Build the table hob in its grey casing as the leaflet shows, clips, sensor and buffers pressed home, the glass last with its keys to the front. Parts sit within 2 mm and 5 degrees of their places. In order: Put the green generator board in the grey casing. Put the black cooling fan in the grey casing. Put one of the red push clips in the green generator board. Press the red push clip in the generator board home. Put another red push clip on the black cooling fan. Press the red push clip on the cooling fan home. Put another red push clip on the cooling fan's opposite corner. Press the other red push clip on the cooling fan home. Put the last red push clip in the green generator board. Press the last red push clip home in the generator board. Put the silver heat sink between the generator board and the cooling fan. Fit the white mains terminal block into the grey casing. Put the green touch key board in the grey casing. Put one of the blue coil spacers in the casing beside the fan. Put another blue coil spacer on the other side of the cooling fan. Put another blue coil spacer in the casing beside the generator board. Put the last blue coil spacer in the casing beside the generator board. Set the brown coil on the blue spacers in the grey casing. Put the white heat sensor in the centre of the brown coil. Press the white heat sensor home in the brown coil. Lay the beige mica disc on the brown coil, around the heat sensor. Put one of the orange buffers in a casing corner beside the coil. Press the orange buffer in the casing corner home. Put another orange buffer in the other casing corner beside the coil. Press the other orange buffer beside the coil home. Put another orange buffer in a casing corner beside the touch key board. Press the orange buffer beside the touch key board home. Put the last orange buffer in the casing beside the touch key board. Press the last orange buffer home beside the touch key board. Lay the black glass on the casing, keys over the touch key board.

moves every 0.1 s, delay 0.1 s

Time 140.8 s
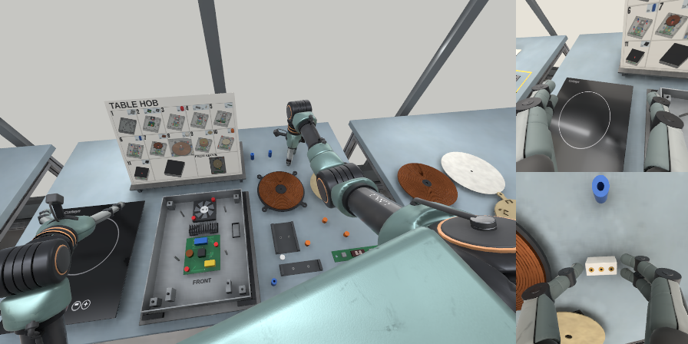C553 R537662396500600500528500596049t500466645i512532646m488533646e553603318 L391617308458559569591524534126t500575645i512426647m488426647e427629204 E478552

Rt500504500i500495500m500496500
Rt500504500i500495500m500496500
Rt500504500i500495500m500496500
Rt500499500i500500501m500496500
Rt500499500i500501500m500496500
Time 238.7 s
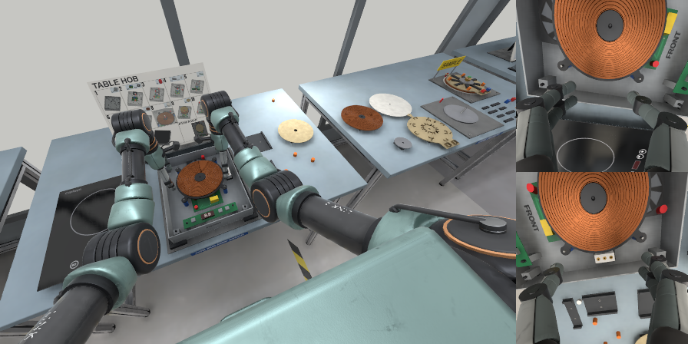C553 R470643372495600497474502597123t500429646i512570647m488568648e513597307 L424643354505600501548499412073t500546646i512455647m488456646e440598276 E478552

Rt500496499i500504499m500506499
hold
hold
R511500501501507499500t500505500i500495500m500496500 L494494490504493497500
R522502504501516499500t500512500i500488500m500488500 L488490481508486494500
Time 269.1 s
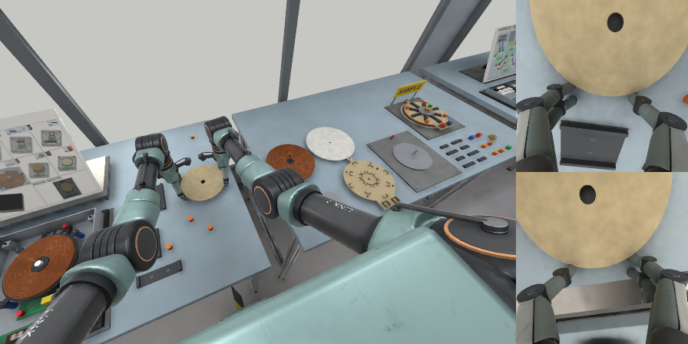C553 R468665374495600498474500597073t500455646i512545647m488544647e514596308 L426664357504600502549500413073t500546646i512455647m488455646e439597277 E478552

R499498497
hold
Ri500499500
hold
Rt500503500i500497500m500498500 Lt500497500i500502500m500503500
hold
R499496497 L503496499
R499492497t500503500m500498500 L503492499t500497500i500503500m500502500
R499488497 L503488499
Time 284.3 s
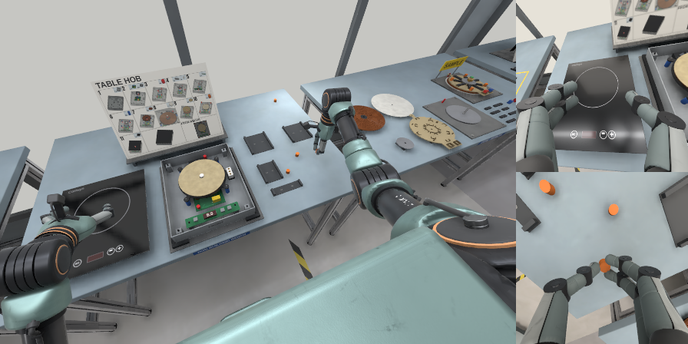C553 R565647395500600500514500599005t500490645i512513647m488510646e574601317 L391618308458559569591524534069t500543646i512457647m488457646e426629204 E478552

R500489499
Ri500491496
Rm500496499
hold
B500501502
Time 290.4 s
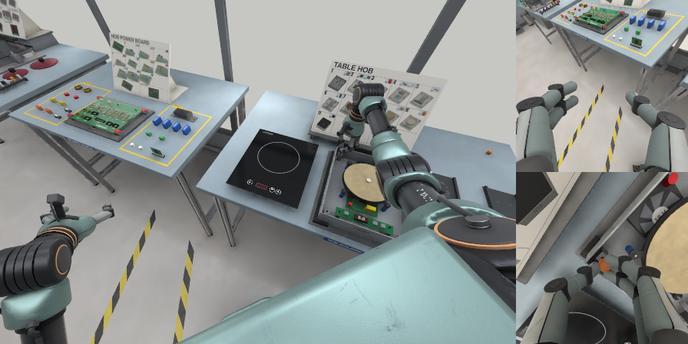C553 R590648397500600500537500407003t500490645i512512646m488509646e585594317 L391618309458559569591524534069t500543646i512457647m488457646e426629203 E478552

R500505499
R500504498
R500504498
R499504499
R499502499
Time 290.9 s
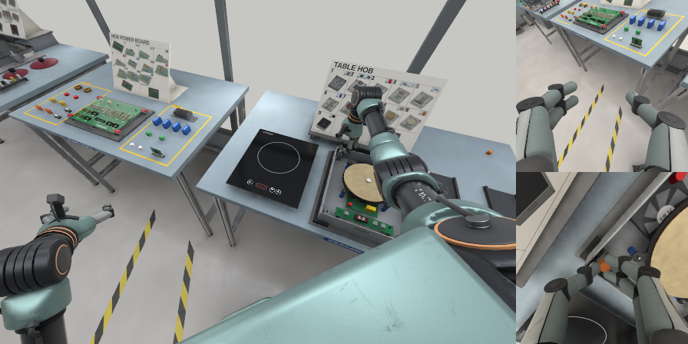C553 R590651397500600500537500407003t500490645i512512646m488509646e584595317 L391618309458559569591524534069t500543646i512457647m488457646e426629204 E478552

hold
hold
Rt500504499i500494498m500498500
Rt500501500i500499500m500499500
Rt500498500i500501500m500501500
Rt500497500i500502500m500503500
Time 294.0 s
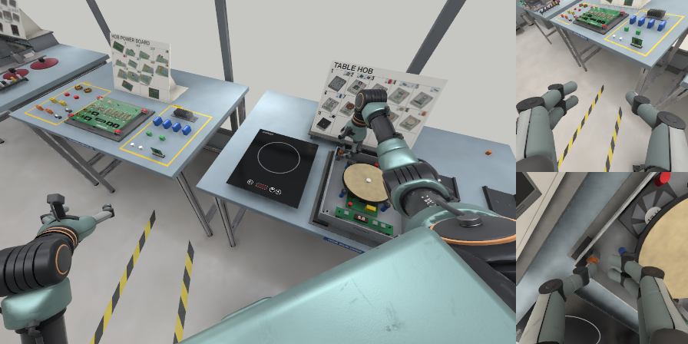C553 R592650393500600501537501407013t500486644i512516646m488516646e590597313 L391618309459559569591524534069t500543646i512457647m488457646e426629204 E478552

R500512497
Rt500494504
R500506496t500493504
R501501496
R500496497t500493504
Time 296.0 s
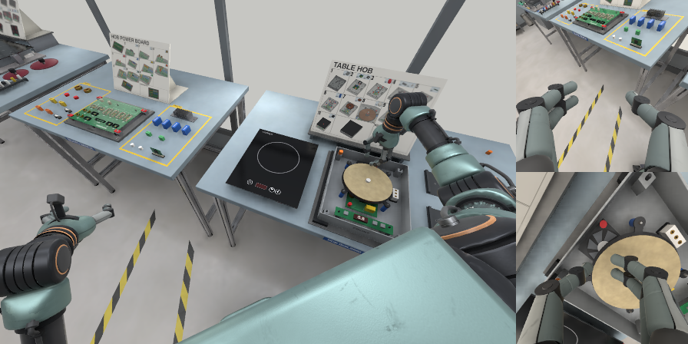C553 R614645377500600500537500407025t500478646i512520647m488520647e615586297 L391618309458559569591524534069t500543646i512457647m488457646e425629204 E478552

hold
R499499498
hold
hold
hold
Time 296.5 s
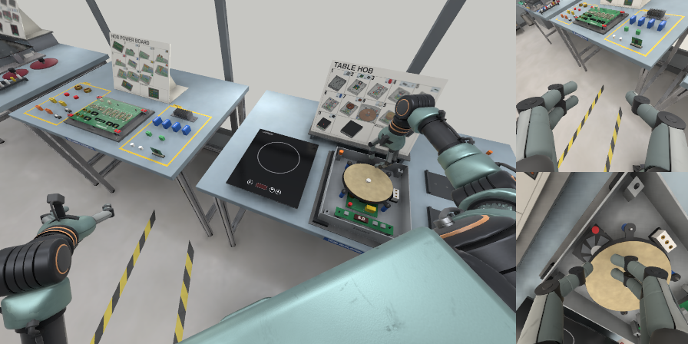C553 R616645376500600500537500407025t500478646i512520647m488520647e616585296 L391618309458559569591524534069t500543646i512457647m488457646e426629204 E478552

B500496499
B500489498
B501481496
B501474494
B501467492
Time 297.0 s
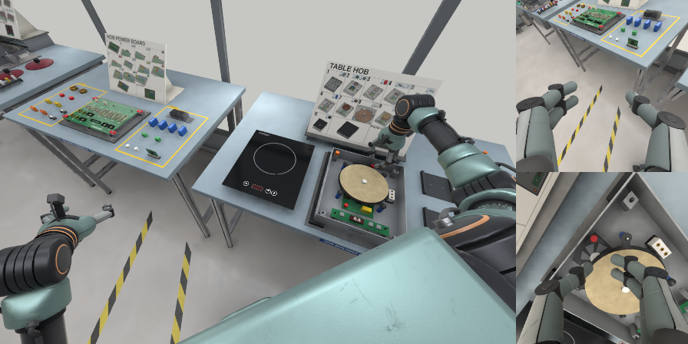C553 R616644376500600500537500407025t500478646i512520647m488520647e617585297 L391618309459559569591524534069t500543646i512457647m488457646e427629204 E478552

B501460490
B501454489
B501448487
B501444486
B501438485
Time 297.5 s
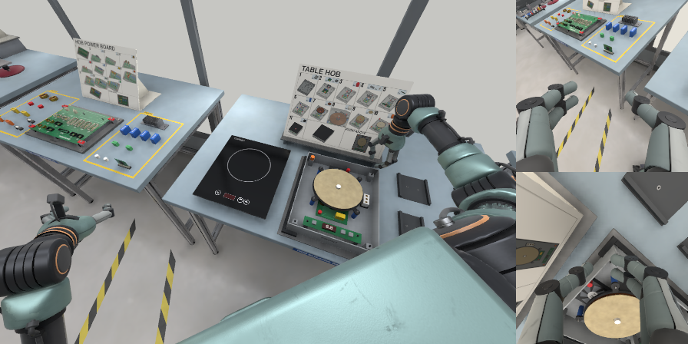C553 R616644376500600500537500407025t500478646i512520647m488520647e617585296 L391618309459559569591524534069t500543646i512457647m488457646e427629204 E478552

B501436485
B501433484
B502429483
B502429483
B501429482
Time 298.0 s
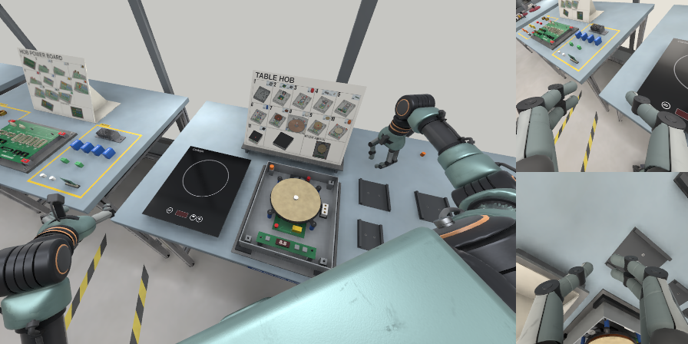C553 R616645376500600500537500407025t500478646i512520647m488520647e616585296 L391618309458559569591524534069t500543646i512457647m488457646e426629204 E478552

B501429483
B501431483
B501430483
B501434484
B501438485
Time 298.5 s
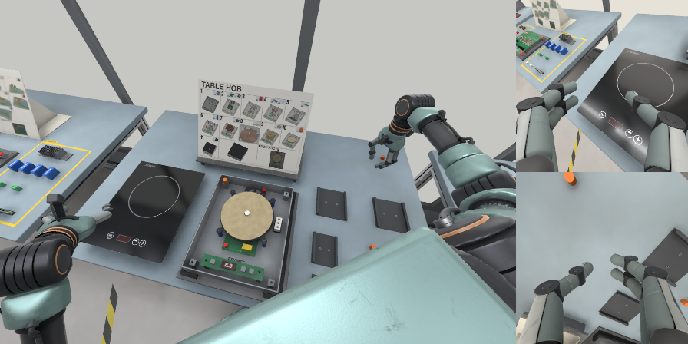C553 R615645376500600500537500407025t500478646i512520647m488520647e616585296 L391618309458559569591524534069t500543646i512457647m488457646e425629203 E478552

B501441486
B501446487
B502453488
B501458490
B501464491
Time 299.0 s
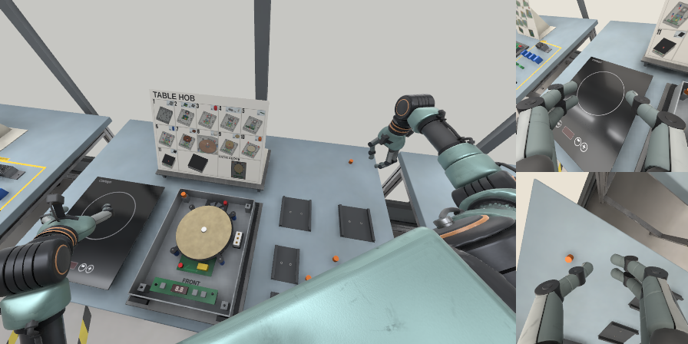C553 R615645376500600500537500407025t500478646i512520647m488520647e616585296 L390618309458559569591524534069t500543646i512457647m488457646e425629203 E478552

B501472493
B501479495
B500486497
B500493498
hold
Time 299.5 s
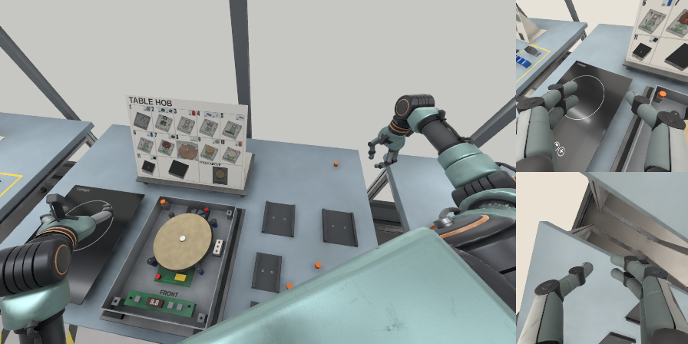C553 R615645376500600500537500407025t500478646i512520647m488520647e615585295 L390618308458559569591524534069t500543646i512457647m488457646e424629203 E478552

hold
hold
hold
hold
R493501502500487500500
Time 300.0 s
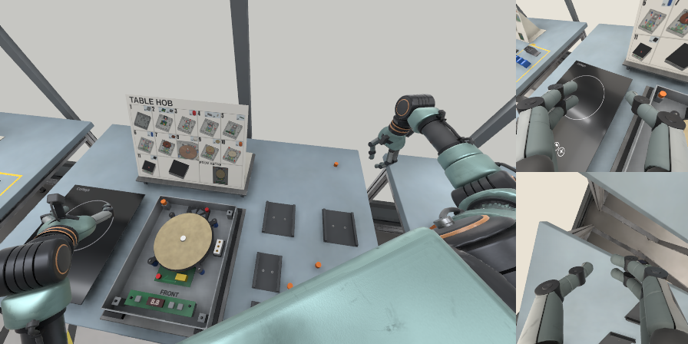C553 R616645376500600500537500407025t500478646i512520647m488520647e616585296 L391618309458559569591524534069t500543646i512457647m488457646e426629204 E478552

R484502505500473500500
R480502506500468500500
R480502507501467500500
R481503507501467500500
R482503507500467500500
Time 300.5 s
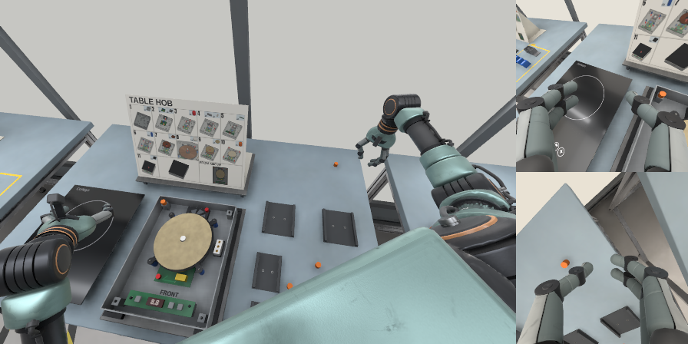C553 R606647380499600500582501442025t500478646i512520647m488520647e609592300 L391618309458559569591524534069t500543646i512457647m488457646e426629204 E478552

R482503507500467500500
R481503506500467499500
R481503506501466499500
R481502507501466500500
R481503507500466500500
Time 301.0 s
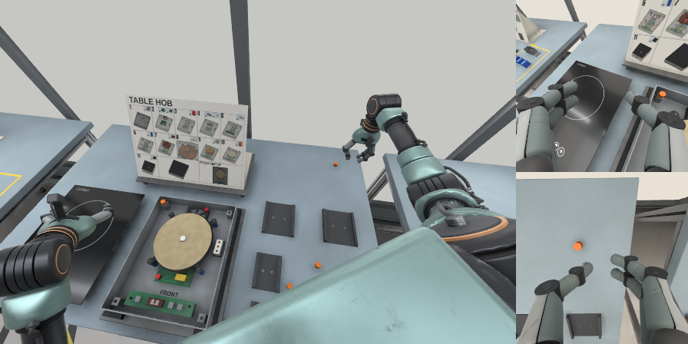C553 R597649384500600500600500501025t500478646i512520647m488520647e600597305 L391618309458559569591524534069t500543646i512457647m488457646e426629204 E478552

R481504507500466500500
R481505507500467500500
R482507506500469500500
R487511504501477500500
R493514502501487500500
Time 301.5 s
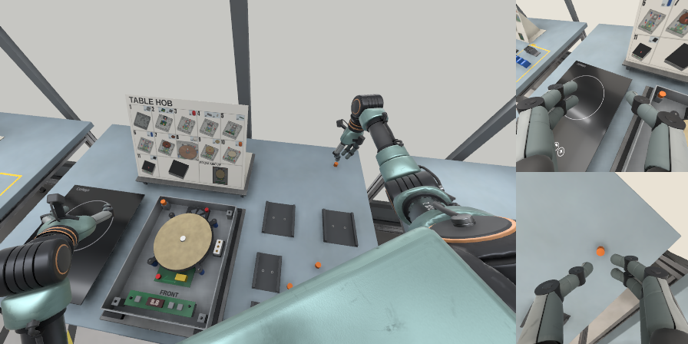C553 R587653388500600500584500555025t500478646i512520647m488520647e591601309 L391618309458559569591524534069t500543646i512457647m488457646e426629204 E478552

R497510500500494500500
hold
hold
hold
R499506498
R499513499
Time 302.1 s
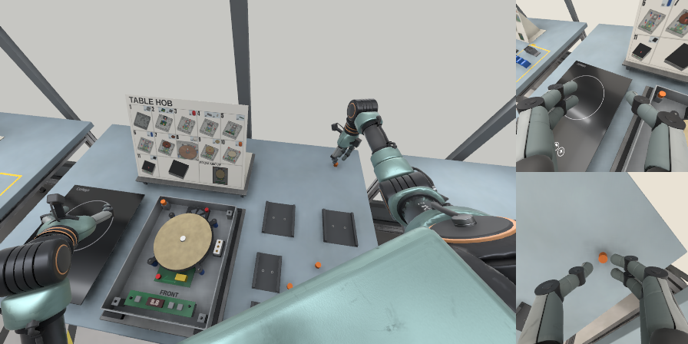C553 R587657389500600500581500559025t500478646i512520647m488520647e589602309 L391618309458559569591524534069t500543646i512457647m488457646e426629204 E478552

R500517499
R500514499501500500500
R500508498
hold
R500499499
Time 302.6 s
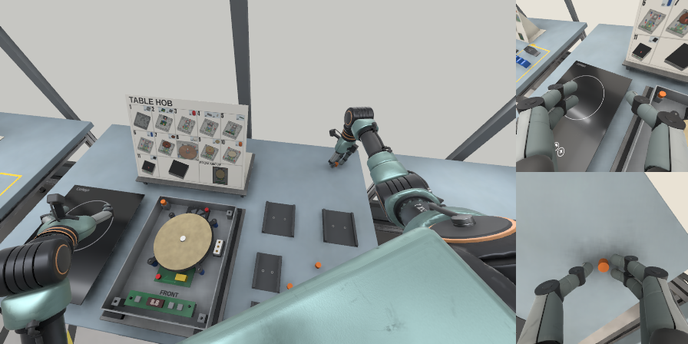C553 R587664389500600500581500559025t500478646i512520647m488520647e587603309 L391618309458559569591524534069t500543646i512457647m488457646e426629204 E478552

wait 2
Rt500505500i500495500m500496500
Rt500506500m500495500
Ri500495500m500495500
Rt500506500i500494500m500495500
Rt500506500i500495500m500495500
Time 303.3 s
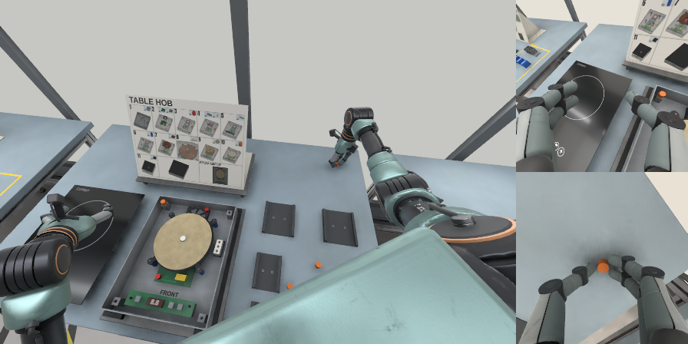C553 R587664389500600500581500559015t500484646i512516647m488516647e587603309 L391618309458559569591524534069t500543646i512457647m488457646e426629204 E478552

Rt500506500i500494500m500495500
Rt500506500i500494500m500495500
Rt500503499i500498499m500498499
Rt500507497i500495498m500496498
Rt500511494i500492496m500493496
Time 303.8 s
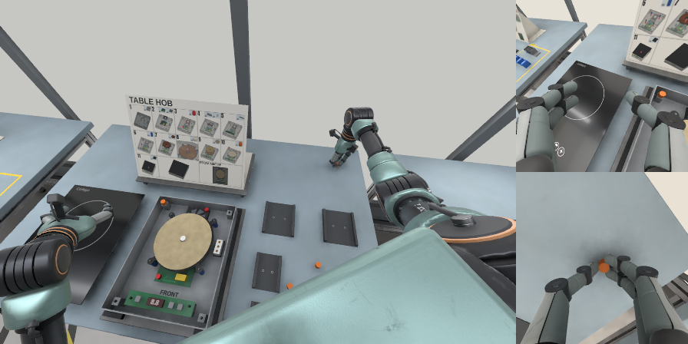C553 R587664389500600500581500559007t500488647i512512648m488512647e587603309 L391618309458559569591524534069t500543646i512457647m488457646e426629204 E478552

R500497499t500511494i500491496m500492496
R499487499t500511495i500490496m500491497
R499474499m500492498
R500465498
R500460498
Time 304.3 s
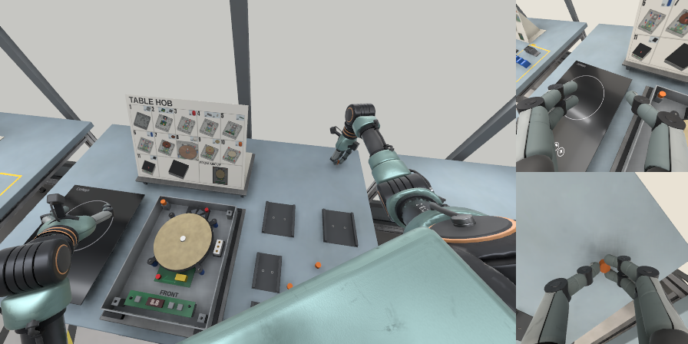C553 R586657389500600500581500559004t500490645i512511647m488511646e590601309 L391618309458559569591524534069t500543646i512457647m488457646e426629203 E478552

R500464499
R500473499
R500485499
R500494499
hold
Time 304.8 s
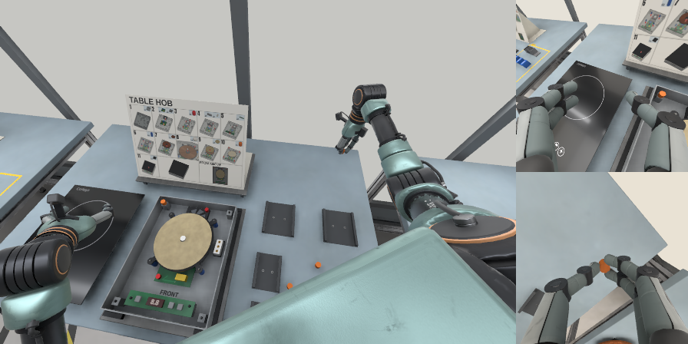C553 R587643389500600501581500559004t500490645i512511647m488511647e592598310 L391618309458559569591524534069t500543646i512457647m488457646e426629204 E478552

hold
B498502503
B491506510
B482513521
B471519533
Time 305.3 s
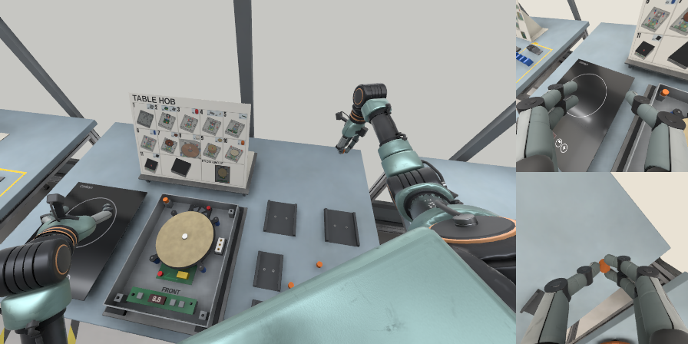C553 R586644387499600500581501559004t500490645i512511647m488511647e592598307 L391618308458559569591524534069t500543646i512457647m488457646e425629201 E478552

B463525543
B456529551
B450533558
B446534563
B446534563
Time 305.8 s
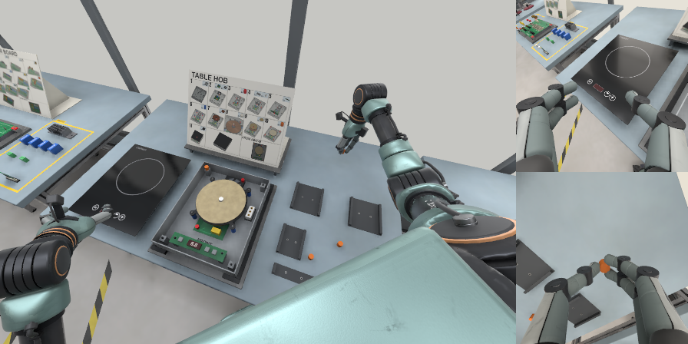C553 R587643388500600500581500559004t500490645i512511647m488511647e593598309 L391618308459559569591524534069t500543646i512457647m488457646e426629203 E478552

B446534562
B447534561
B451531557
B458527550
B465523542
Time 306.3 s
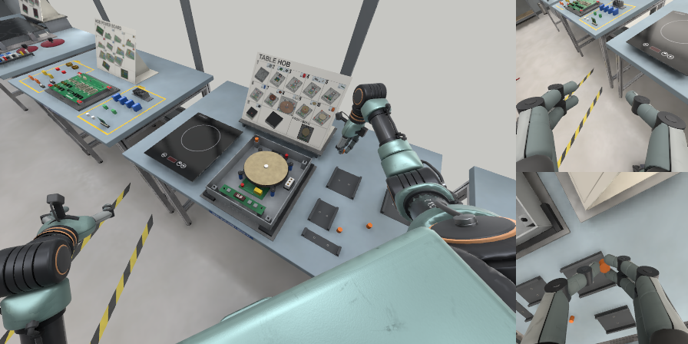C552 R587643389500600501581500559004t500490645i512511647m488511647e593598311 L391618309459559570591523534069t500543646i512457647m488457646e427629205 E478552

B473518532
B483512520
B493505509
hold
hold
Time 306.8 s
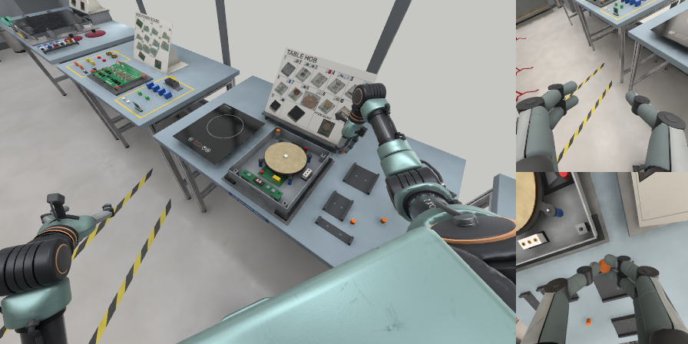C552 R587643389500600501581500559004t500490645i512511647m488511647e592598311 L391618309459559570591524534069t500543646i512457647m488457646e426629205 E478552

hold
hold
hold
hold
R499499499
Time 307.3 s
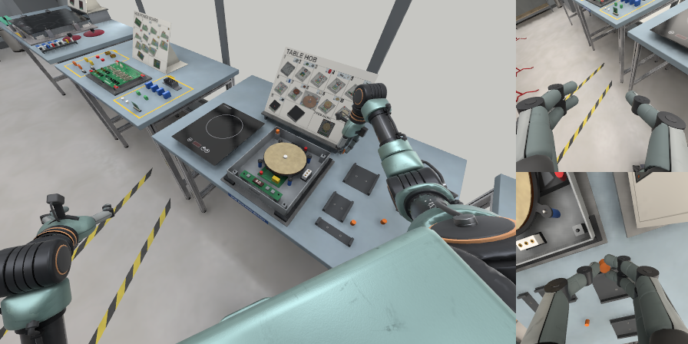C553 R587643389500600500581500559004t500490645i512511647m488511647e593598310 L391618309458559569591524534069t500543646i512457647m488457646e426629204 E478552

hold
hold
R497499499500485500500
R494498499500469500500
R492498500500463500500
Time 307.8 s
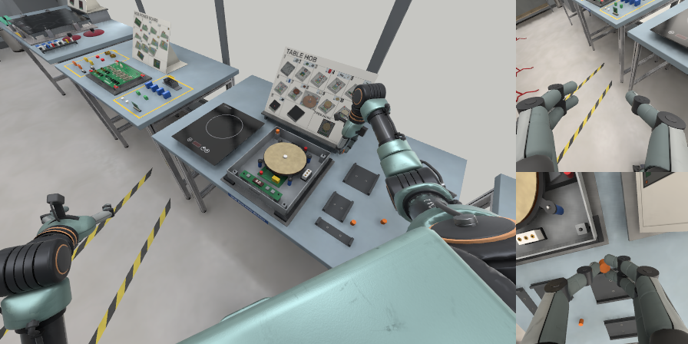C553 R585644389500600500566500575004t500490645i512511647m488511647e591598310 L391618309458559569591524534069t500543646i512457647m488457646e426629204 E478552

R492498501500464500500
R492499501500463500500
R493499501501464500500
R493499501501464500500
R493498500500464500500
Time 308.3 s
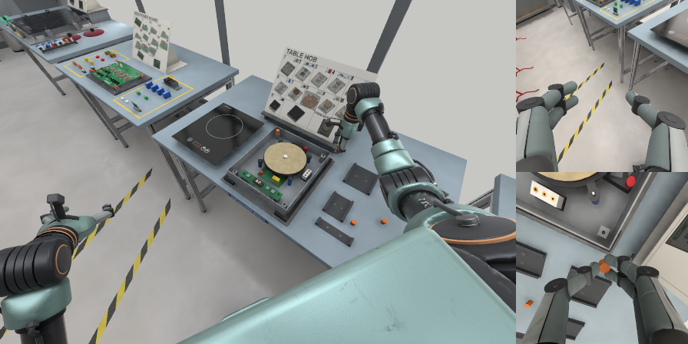C553 R581644390500600500503500600004t500490645i512511647m488511647e588599311 L391618309458559569591524534069t500543646i512457647m488457646e426629203 E478552

R493498500500464500500
R492499501500463500500
R492499501500462500500
R493499501500463499500
R493499500500463500500
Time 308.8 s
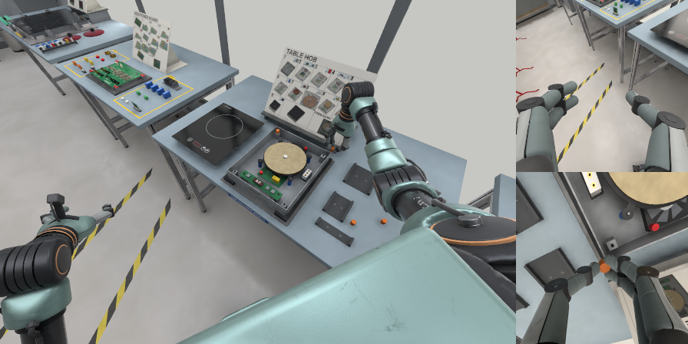C553 R578644391500600500439500579004t500490645i512511647m488511647e585600313 L391618309458559569591524534069t500543646i512457647m488457646e426629203 E478552

R492499500500463500500t500509496i500489495m500492496
R493498500501463500500
R493499501501463500500
R492500501500463500500
R492501500500465500500t500510496i500491496m500493497
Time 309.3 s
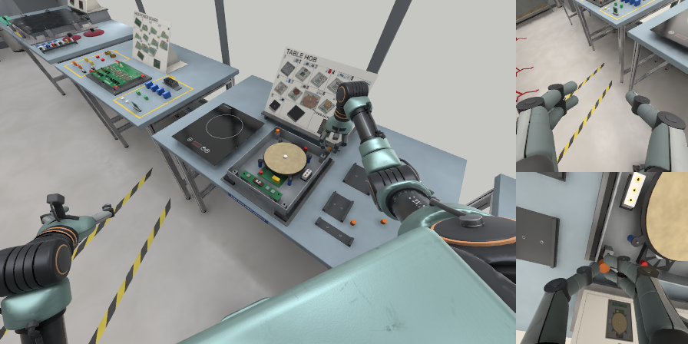C553 R574644392500600500402500522004t500489645i512510646m488510646e582600314 L391618309458559569591524534069t500543646i512457647m488457646e426629204 E478552

R494505500500471500500
R496509500500479500500
R498507499500489500500
hold
R500499499
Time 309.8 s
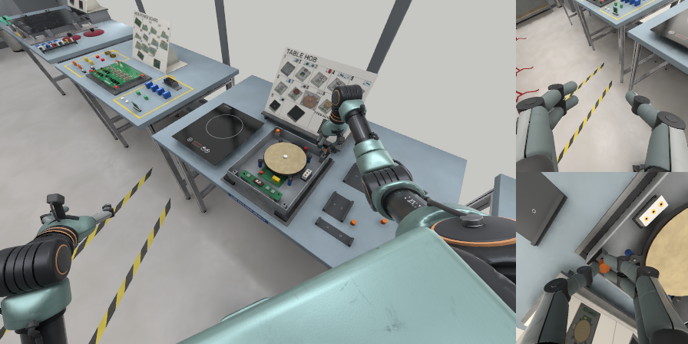C553 R572647392500600500401500489004t500489645i512510646m488510646e580601314 L391618309458559569591524534069t500543646i512457647m488457646e426629203 E478552

R500498499501500500500
hold
hold
R501500499
R501502500
R501504500
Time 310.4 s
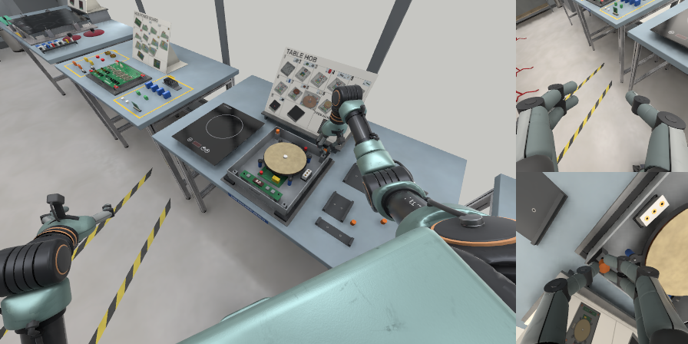C553 R572647393500600500401500489004t500489645i512510646m488510646e580601314 L391618309458559569591524534069t500543646i512457647m488457646e426629204 E478552

R500504499
R500504499
R500504499
R500505499
R500504498
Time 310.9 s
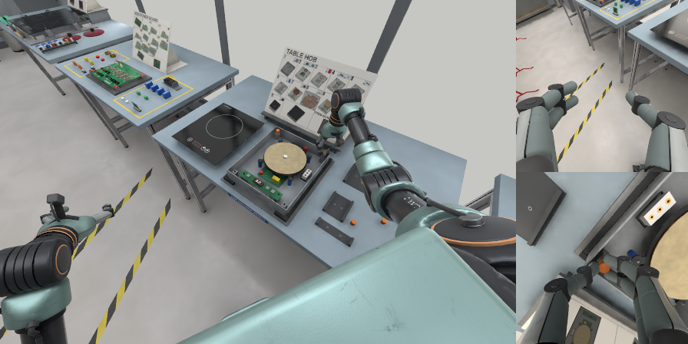C553 R572650393500600500401500489004t500489645i512510646m488510646e579602314 L391618309458559569591524534069t500543646i512457647m488457646e426629203 E478552

R500502498
hold
hold
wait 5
Rt500505498i500495498m500496499
Rt500499500i500499500m500499500
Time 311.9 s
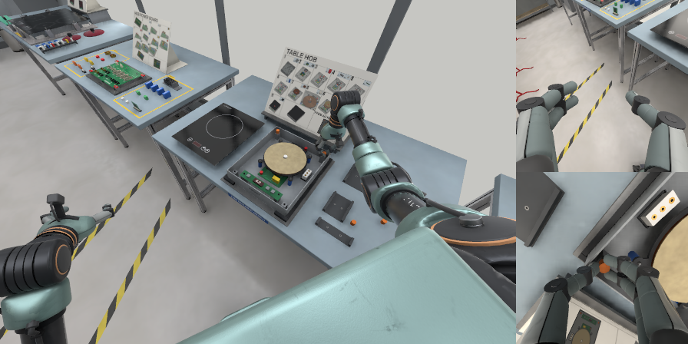C553 R572652393500600500401500489004t500489645i512511646m488510646e579602313 L391618309459559569591524534069t500543646i512457647m488457646e426629203 E478552

Rt500498500i500501500m500501500
Rt500497500i500502500m500503500
R501499498t500496500i500503499m500504499
hold
Rt500495501i500502500
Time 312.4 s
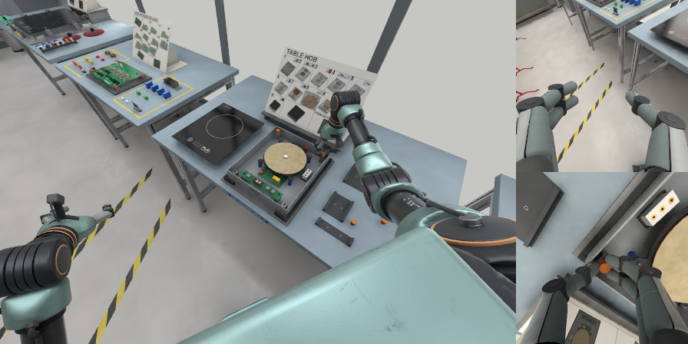C553 R572652393500600500401500489010t500488645i512514646m488515646e579602313 L391618308459559569591524534069t500543646i512457647m488457646e426629203 E478552

Rt500495501i500502500
R501497498t500494501i500501500
R501493498
R502490499t500494501i500499500m500499500
R502489499t500494502
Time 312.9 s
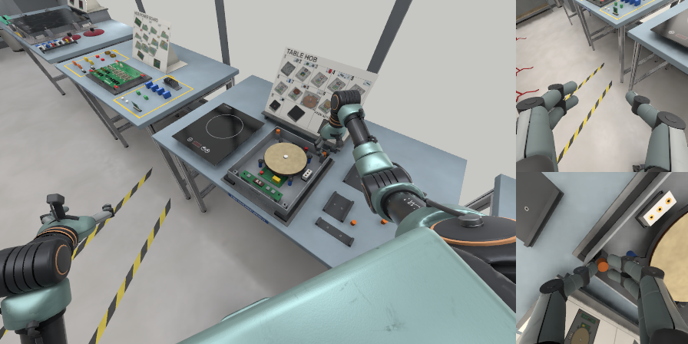C553 R572650392500600500401500489015t500484645i512515646m488515646e580602313 L391618308459559569591524534069t500543646i512457647m488457646e426629203 E478552

R498492499
R492495499t500500501i500501500
R488497498t500502500m500501501
R488498498t500503499
R491498498
